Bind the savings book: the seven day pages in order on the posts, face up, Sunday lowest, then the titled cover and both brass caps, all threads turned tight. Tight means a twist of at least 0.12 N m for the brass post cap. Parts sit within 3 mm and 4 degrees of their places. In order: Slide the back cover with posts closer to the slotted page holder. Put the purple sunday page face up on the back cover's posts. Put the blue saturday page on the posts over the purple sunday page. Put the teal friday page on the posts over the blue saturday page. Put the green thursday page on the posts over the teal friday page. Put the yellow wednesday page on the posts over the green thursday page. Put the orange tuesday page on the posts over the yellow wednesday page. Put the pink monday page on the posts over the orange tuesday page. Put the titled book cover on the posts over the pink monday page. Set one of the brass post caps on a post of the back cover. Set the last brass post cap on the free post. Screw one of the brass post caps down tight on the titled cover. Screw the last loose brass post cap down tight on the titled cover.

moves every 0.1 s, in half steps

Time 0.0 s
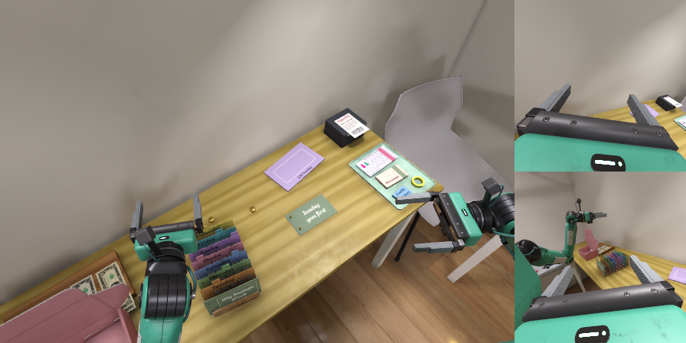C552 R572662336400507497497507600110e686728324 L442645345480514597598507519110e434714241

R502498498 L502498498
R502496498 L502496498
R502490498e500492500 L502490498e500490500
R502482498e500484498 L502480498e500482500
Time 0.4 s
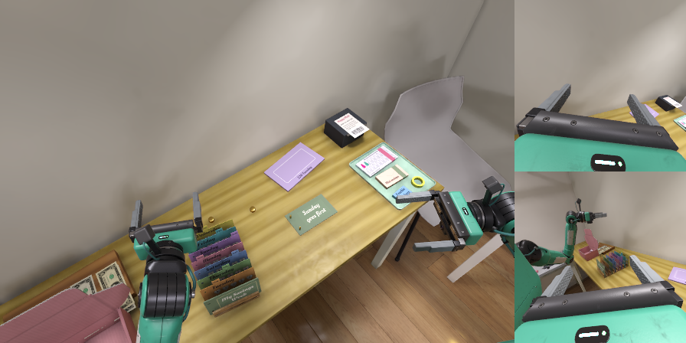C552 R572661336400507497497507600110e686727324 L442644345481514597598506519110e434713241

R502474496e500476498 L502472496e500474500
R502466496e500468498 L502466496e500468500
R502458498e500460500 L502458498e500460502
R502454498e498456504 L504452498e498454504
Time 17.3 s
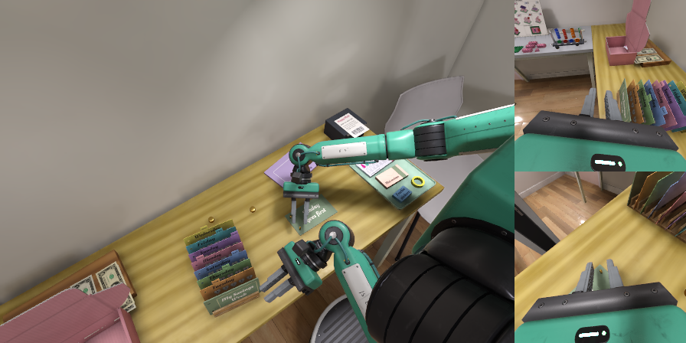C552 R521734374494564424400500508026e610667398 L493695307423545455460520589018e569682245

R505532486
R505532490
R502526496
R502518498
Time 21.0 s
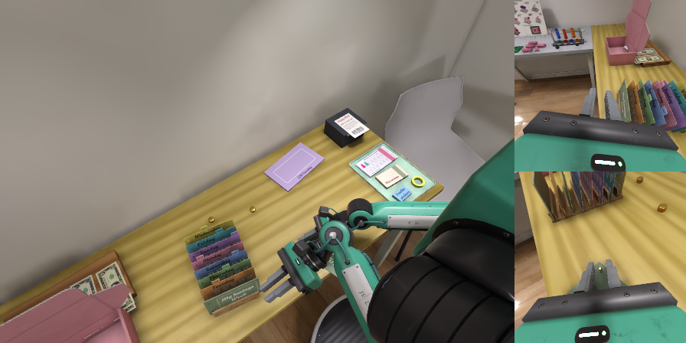C552 R521743359425564485481500598022e652688354 L493695307423545455460520589018e569683246

R502498498
R502488498
R502476502502498500478
R503466512506496500500
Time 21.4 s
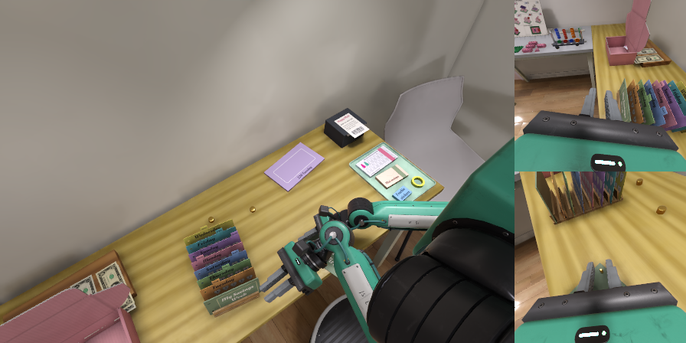C552 R521741358425564485481500598022e653688354 L493695307423545455460520589018e569683246

R504462524510492501500
R507464541516486503500
R510468555524480506500
R512474559526478506500
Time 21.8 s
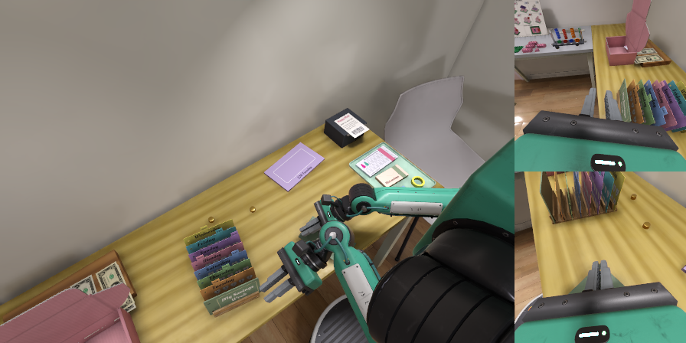C552 R523733367425564485471487595004e655686364 L493695307423545455460520589018e569683246

R510476559526478506500
R508480549520482505500
R506486534514488503500
R503492516
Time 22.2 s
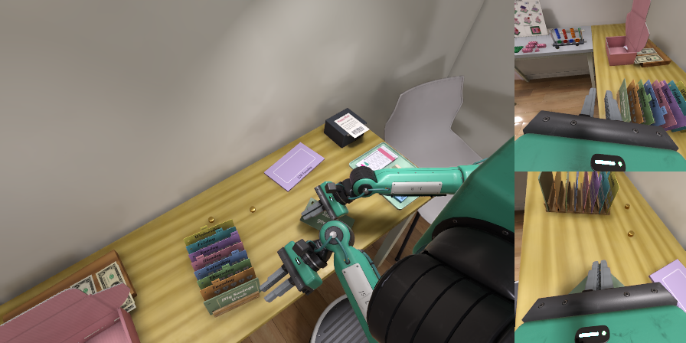C552 R525729379425564485459472587003e657682378 L493695307423545455460520589018e569683246

R502496504502498500500
hold
hold
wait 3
R500500496
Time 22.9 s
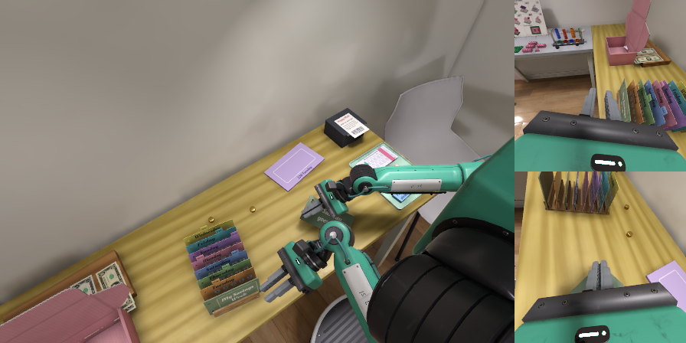C552 R525729379425564485458471586003e658681379 L493695307423545455460520589018e569683246

hold
R500498498
hold
hold
L495502510e505502516
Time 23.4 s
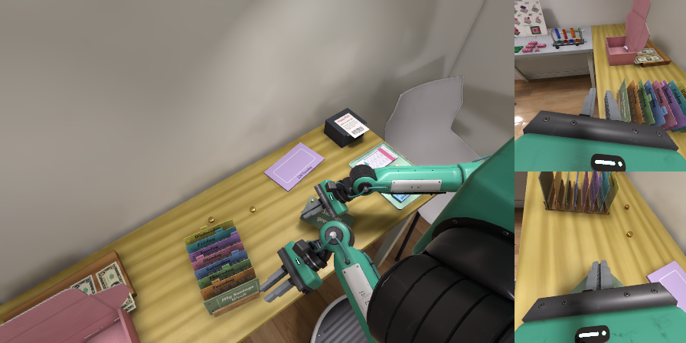C552 R525729379425564485458471586003e657681379 L493695307423545455460520589018e569683246

L490504523e511504535
L483508547e512508561
L475514568e494514578
L470518586
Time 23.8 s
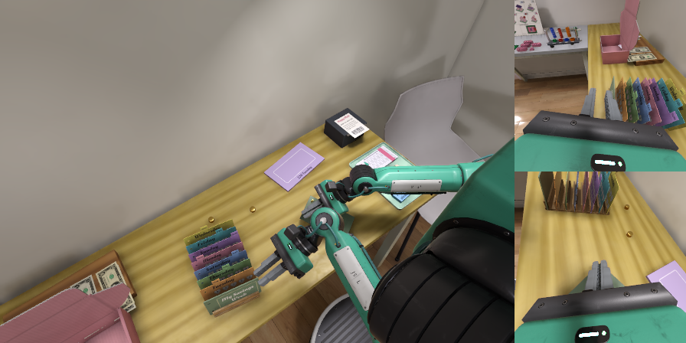C552 R525729379425564485458471586003e657681379 L488698319423545455460521589018e570684258

L465522596e447518588
L463522600e439512590
L463520598502500500500e435506588
L463522600e433500587
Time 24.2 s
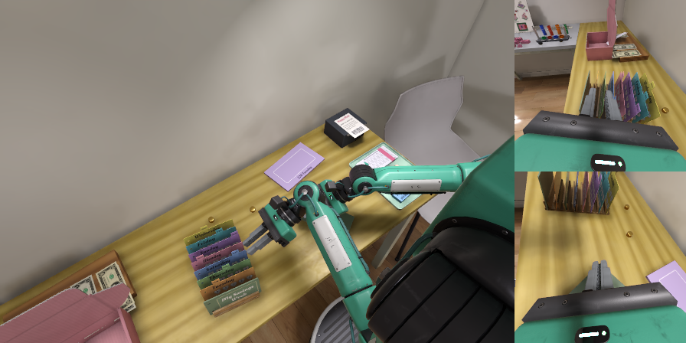C552 R525729379425564485458471586004e657681379 L480703342423545454459520589018e557687278

L463524598e435494588
L470530588502502500500e438490576
L475538570e451488561
L483546543
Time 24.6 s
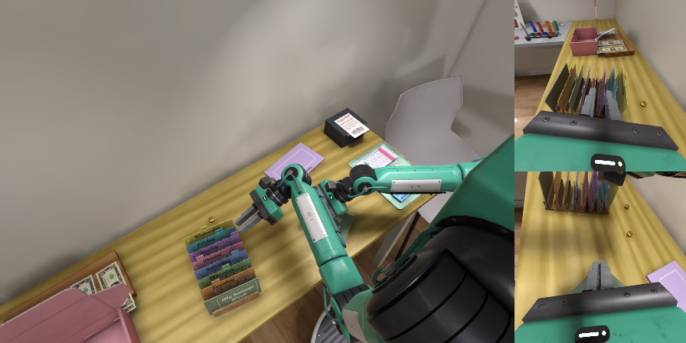C552 R525729379425564485458471586004e658681379 L473711360423544454459520589018e544685294

L492548522e478494522
L500540504e483500507
L502526496
L502512494
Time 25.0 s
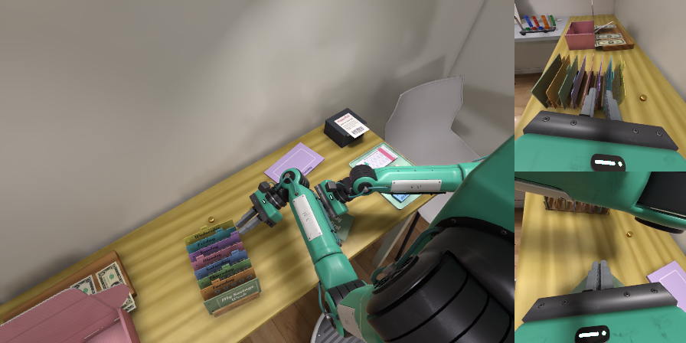C552 R525729379425564485458471586004e658681379 L473718361423544455459519589018e542685297

hold
L500500498
hold
hold
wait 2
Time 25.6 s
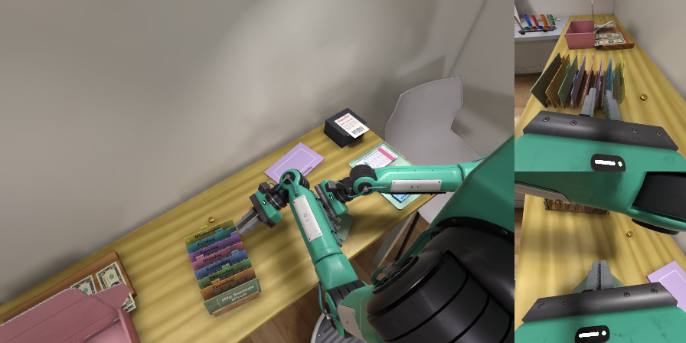C552 R525729379425564485458471586004e658681379 L473719361423545455459519589018e542685297

hold
R501504486496504498500
R504512474490510497500
R505520458482516497500
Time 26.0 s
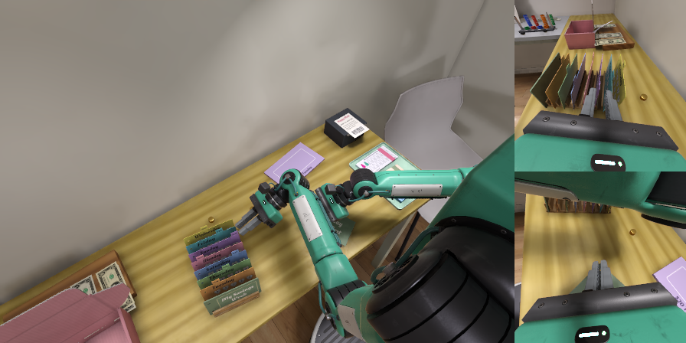C552 R525731376425564485463477590004e658683375 L473719361423545455459519589018e542685297

R506528446474522494500
R506530442474524494500
R506532446476522494500
R505532460480516497500
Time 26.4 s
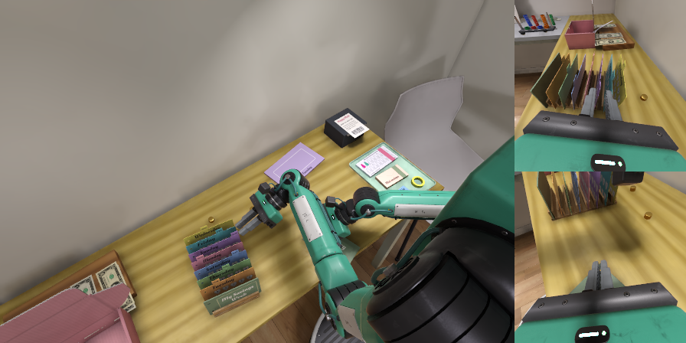C552 R526738364425564485478496597004e658686360 L473719361423545455459519589018e542685297

R504530474488510497500
R503522488494504498500
R505522492498500498518
R505524492
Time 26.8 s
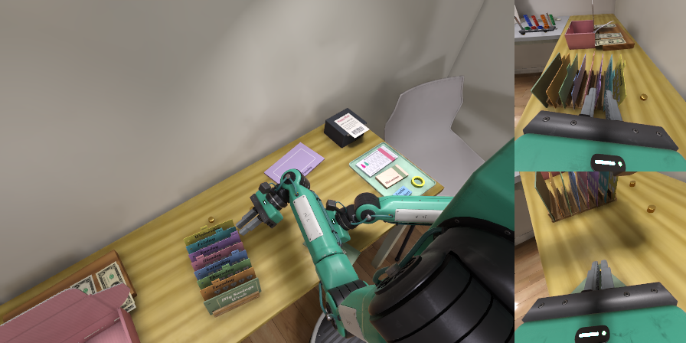C552 R527742362425564485481500598016e657687356 L473719361423545455459519589018e542685297

hold
hold
hold
hold
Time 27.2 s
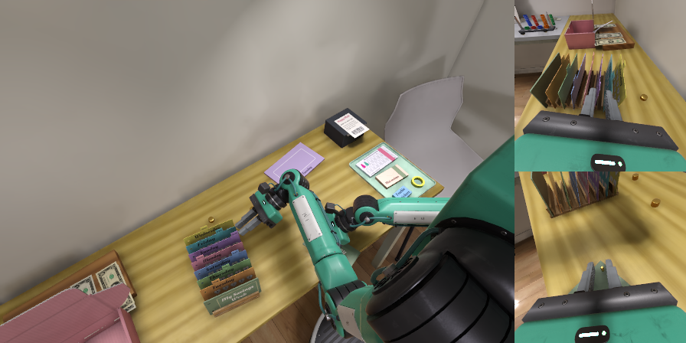C552 R526743362425564485480500598022e657687356 L473719361423545455459519589018e542685297

hold
hold
R500488500
R502474502502500500478
R503466510506496500500
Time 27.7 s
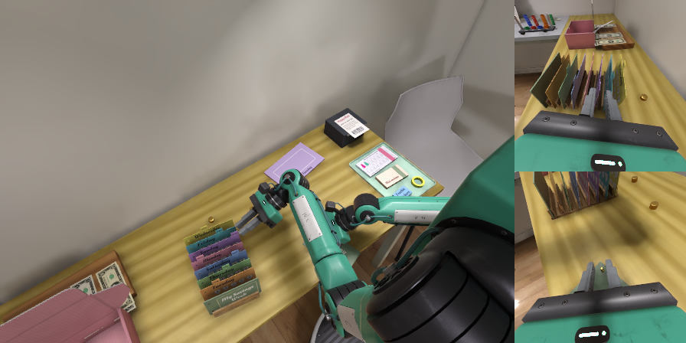C552 R526740362425564485480500598022e658687356 L473719361423545455459519589018e542685297

R504464522510492503500
R507464541516486503500
R508468555522480504500
R509472563526478506500
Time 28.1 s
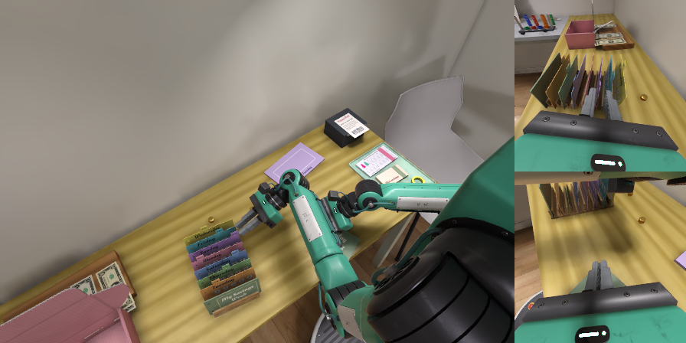C552 R528733371425565485471487595004e660685367 L473719361423545455459519589018e542685297

R510478559526480506500
R508480549522482506500
R506486532514486503500
R503492516
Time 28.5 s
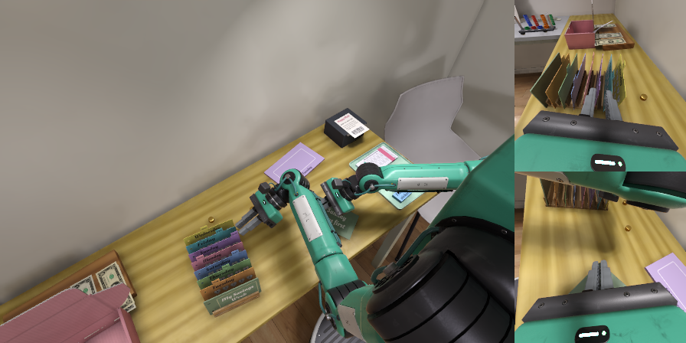C552 R530729382425564485459472587004e662680381 L473719361423545455459519589018e542685297

R502498502502498500500
R500498498502500500500
hold
hold
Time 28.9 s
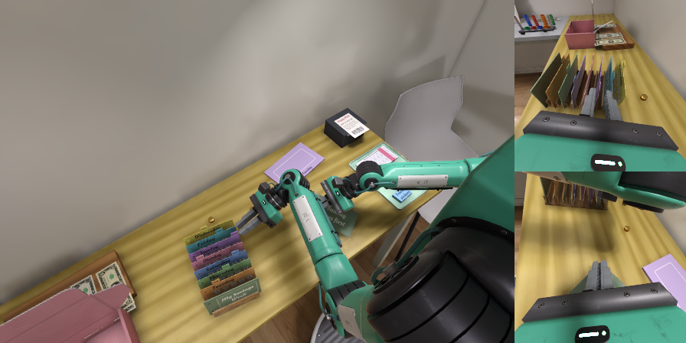C552 R530729383425564485459471586004e662680381 L473719361423545455459519589018e542685297

hold
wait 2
R497502484494504500500
R494510468488510497500
R492518449482516495500
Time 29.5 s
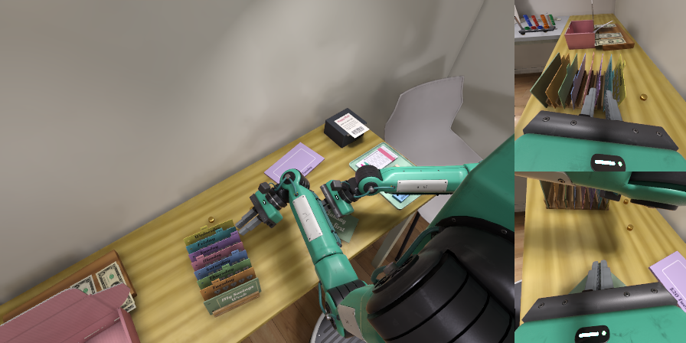C552 R529731378425564485463477590004e662681378 L473719361423545455459519589018e542685297

R491522435476522494500
R489524431474524494500
R489524435474522494500
R492524451480516497500
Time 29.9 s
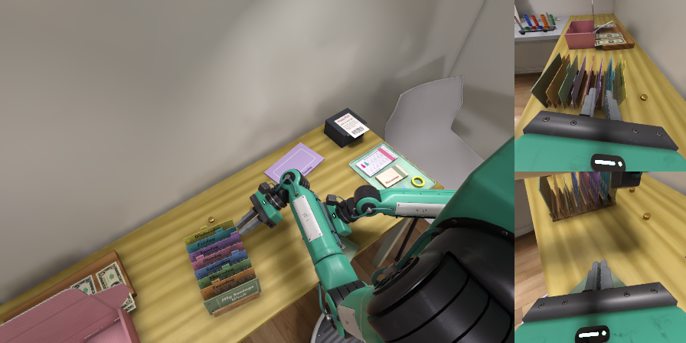C552 R526736365425564485476495597004e658686360 L473719361423545455459519589018e542685297

R494524469488510497500
R497520486
R500514496
hold
